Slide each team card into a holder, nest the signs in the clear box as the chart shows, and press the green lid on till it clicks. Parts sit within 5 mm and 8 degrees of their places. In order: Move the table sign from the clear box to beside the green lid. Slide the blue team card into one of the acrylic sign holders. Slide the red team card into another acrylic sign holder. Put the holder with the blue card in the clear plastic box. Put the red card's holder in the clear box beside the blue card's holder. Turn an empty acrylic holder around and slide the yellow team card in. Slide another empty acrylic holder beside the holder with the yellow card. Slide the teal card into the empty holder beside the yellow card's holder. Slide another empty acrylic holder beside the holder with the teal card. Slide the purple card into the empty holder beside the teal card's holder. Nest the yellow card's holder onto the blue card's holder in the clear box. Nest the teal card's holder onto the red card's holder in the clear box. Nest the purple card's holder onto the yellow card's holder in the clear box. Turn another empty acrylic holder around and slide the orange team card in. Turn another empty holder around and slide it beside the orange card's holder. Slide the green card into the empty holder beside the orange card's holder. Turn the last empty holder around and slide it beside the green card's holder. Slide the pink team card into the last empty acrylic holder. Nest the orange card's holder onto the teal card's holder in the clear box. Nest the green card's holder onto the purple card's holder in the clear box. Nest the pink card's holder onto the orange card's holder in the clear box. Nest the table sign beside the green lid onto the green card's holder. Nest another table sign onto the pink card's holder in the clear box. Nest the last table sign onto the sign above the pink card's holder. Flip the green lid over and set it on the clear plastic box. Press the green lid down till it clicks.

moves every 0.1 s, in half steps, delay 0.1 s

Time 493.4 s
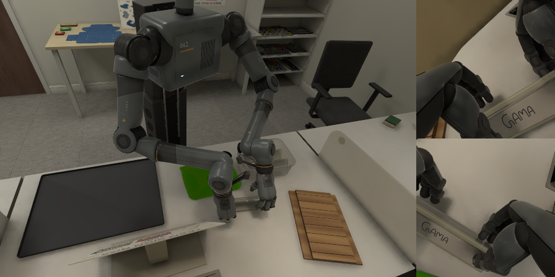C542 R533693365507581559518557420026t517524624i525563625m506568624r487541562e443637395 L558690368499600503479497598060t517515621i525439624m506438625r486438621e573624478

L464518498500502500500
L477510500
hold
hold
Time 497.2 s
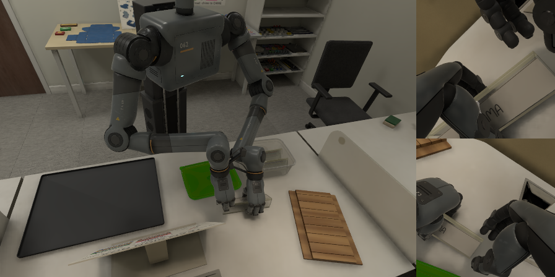C542 R525677367501595530526529408040t517518624i526575625m506575624r487540566e428635395 L553698368499600503484497599047t517505623i525441623m506442623r487443619e570626476

R432464503475472496500 L498446499
R431462505475474496500 L502428504
R434464505474474498500 L504422511e535476514
R439468504477476497500 L511418526e542474527
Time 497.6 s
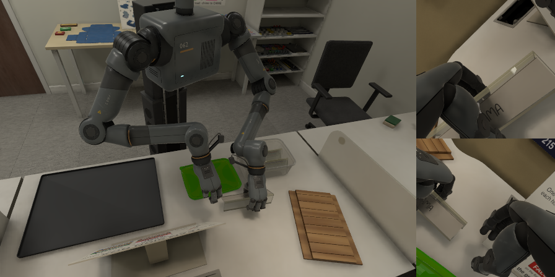C542 R510668367500599511545510411040t517518624i526575625m506575624r487540566e408626397 L553686368500600503484497599046t517504623i525441623m506442623r487444619e575622478

R450474502481480498500 L517420543500498500500e543476543
R472484501490490500500 L525440567e540482566
R492494501 L531464584500498500500e535486582
R502500501 L536486595500496500500e528486595
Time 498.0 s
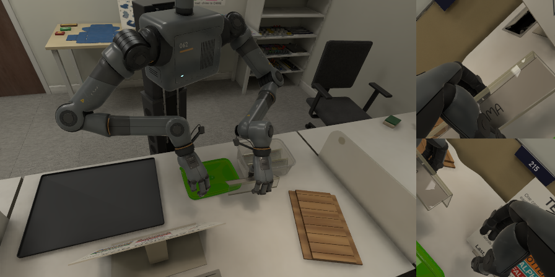C542 R502664367500600500555500417040t517518624i526575625m506575624r487540566e398619399 L557671379500600502483498598046t517504623i525441623m506442623r487444619e584618492

L537496596
L534502597500498500500
L534502597500498500500
L533500596500496500500
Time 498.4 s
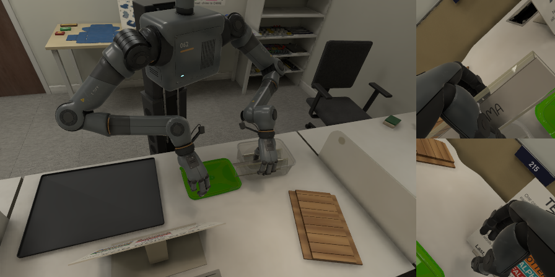C542 R502664367500600500555500416040t517518624i526575625m506575624r487540566e399619399 L565670400500600501480499598046t517504623i525441623m506442623r487444619e587614513

L534500597
L537500596500498500500
L535500595500498500500e499434587
L530500583500498500500
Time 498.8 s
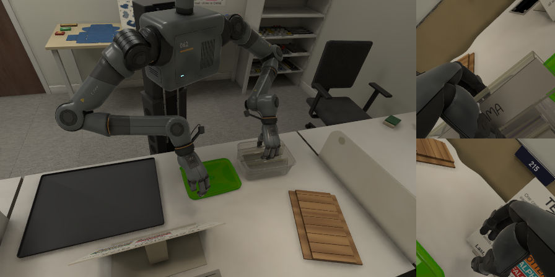C542 R502664367500600500555500416040t517518624i526575625m506575624r487540566e399619399 L573670421500600500478500598046t517504623i525441623m506442623r487444619e587603534

L525500569500498500500
L514502538
L506500512
hold
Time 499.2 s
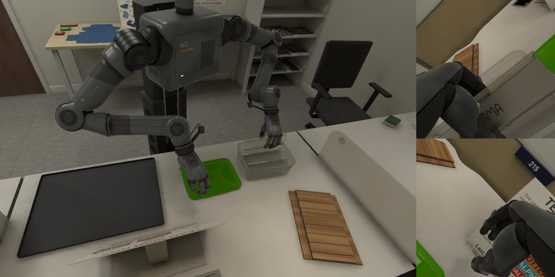C542 R502664367500600500555500416040t517518624i526575625m506575624r487540566e399619399 L577670433500600499477501597046t517504623i525441623m506442623r487444619e586595542

hold
L498506499490500497500
L500510500479502494500
L500512500473504492500
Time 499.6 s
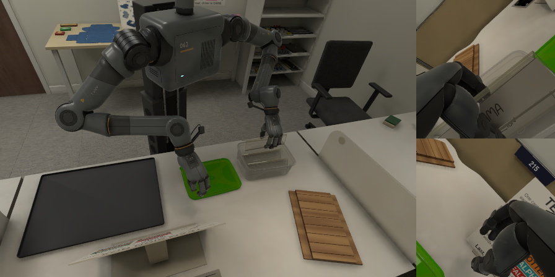C542 R502664367500600500555500416040t517518624i526575625m506575624r487540566e399619399 L578671432501600495477506597046t517504623i525441623m506442623r487444619e583597545

L500514497472504491500
L500516497472504491500
L500522497472504491500
L500544500479502494500
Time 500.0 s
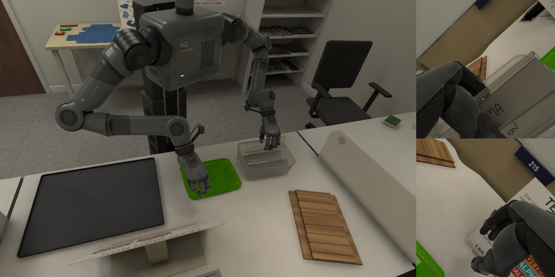C542 R502664367500600500555500416040t517518624i526575625m506575624r487540566e399619399 L578674431507596474481527594046t518504623i525441623m506442623r487444619e571607552

L500562503488502496500
L499558502
L499544502
L499524502
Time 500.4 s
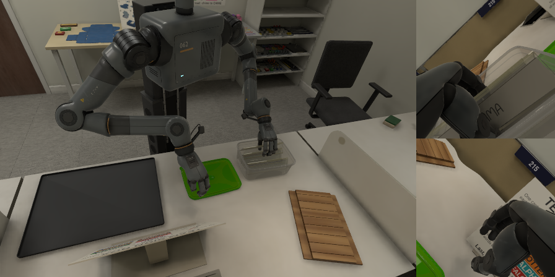C542 R502664367500600500555500416040t517518624i526575625m506575624r487540566e399619399 L578685430509594466483535592046t518504623i525441623m506441624r487444619e560618551

hold
hold
hold
L500500500497500500500t500500501i500497500m500497500r500497500
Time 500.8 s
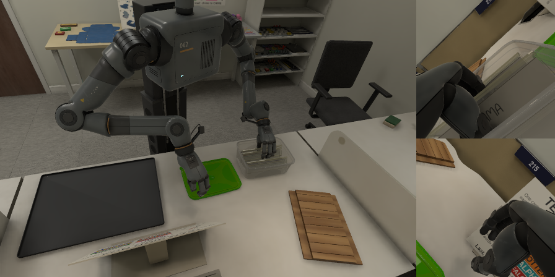C542 R502664367500600500555500416040t517518624i526575625m506575624r487540566e399619399 L578687430509594467483534592046t518504623i525441623m506441624r487444619e560618551

hold
hold
Lt500500501i500497500m500497500r500497500
Lt500504500
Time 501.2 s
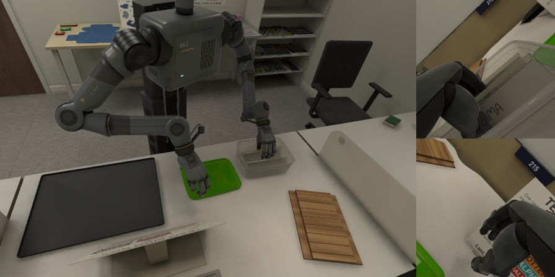C542 R502664367500600500555500416040t517518624i526575625m506575624r487540566e399619399 L578687430509593466483535592051t517506624i525438623m506438623r486440619e559619551

Lt499508498i500497500m500497500r500497500
Lt498513496m500497500
Lt499509496i500497500m500496500r500497500
Lt499503499i500498501m500498501r500496501
